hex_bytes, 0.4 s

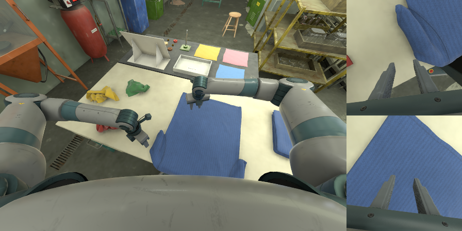R 152 644 469, 9 97 22, 98 -12 14, 44. L -174 661 224, 4 100 -2, 76 -4 -65, 44. Base. Head 0 58. Camera 1559, 0 85 53, 100 0 0

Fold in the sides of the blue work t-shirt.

B3E6E693C7A4851A52A888228B38387D180763AA81800800800800800
